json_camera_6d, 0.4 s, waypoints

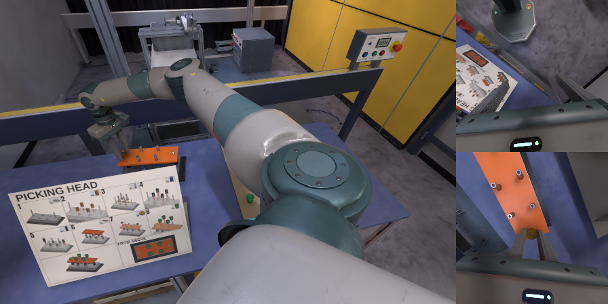R -421 9 847, 0 71 70, -43 63 -64, 29. L -465 260 237, 0 71 70, -46 62 -63, 128. Base. Head -62 45. Camera 720, 0 -71 -70
{"right": {"position": [-0.421, 0.009, 0.847], "rotation": [0.901, 0.308, -0.307, -0.435, 0.631, -0.642], "gripper": 0.029}, "left": {"position": [-0.465, 0.260, 0.237], "rotation": [0.886, 0.328, -0.328, -0.464, 0.622, -0.631], "gripper": 0.128}, "base": [0.000, 0.000, 0.000], "head": [-1.089, 0.778]}

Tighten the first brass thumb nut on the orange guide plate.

{"right": {"position": [-0.421, 0.009, 0.846], "rotation": [0.750, 0.467, -0.469, -0.662, 0.524, -0.536], "gripper": 0.000}, "left": {"position": [-0.464, 0.261, 0.237], "rotation": [0.886, 0.328, -0.327, -0.464, 0.622, -0.631], "gripper": 0.128}, "base": [0.000, 0.000, 0.001], "head": [-1.088, 0.779]}
